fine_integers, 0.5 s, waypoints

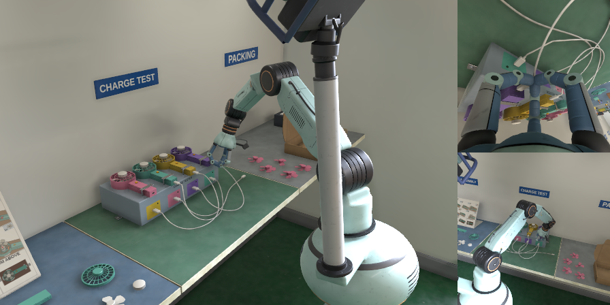R 565 -165 110, 15 32 -93, -25 93 28, 0, tips 0 -8 134, 7 4 133, -5 5 132. Base. Camera -369 1011 796, 55 -74 -38, -80 -59 -1
56532,-16474,11028,-3395,28972,4571,0,0,-809,13380,674,404,13345,-466,482,13231,0,0,0

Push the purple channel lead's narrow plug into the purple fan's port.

57300,-16697,11156,-3386,28972,4560,0,0,-311,12994,59,67,12857,-67,47,12850,6,1,0
